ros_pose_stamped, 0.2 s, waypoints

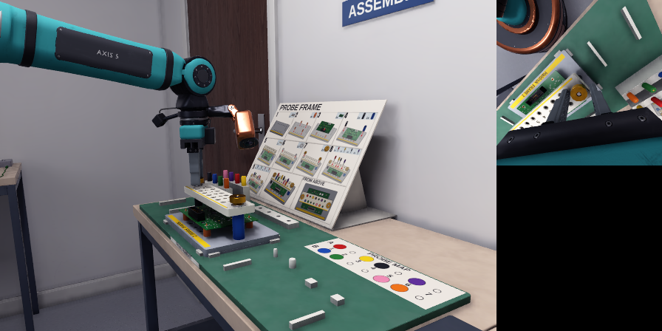R 524 65 104, 0 0 -100, 54 84 0, 38. Camera 178 -729 265, 51 84 -16, 85 -52 -3
pose: {position: {x: 0.5240, y: 0.0645, z: 0.1037}, orientation: {x: -0.280, y: -0.960, z: 0.001, w: 0.001}}
gripper: {position: 0.0380}

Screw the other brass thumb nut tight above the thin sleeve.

pose: {position: {x: 0.5239, y: 0.0644, z: 0.1039}, orientation: {x: 0.039, y: -0.999, z: 0.002, w: 0.001}}
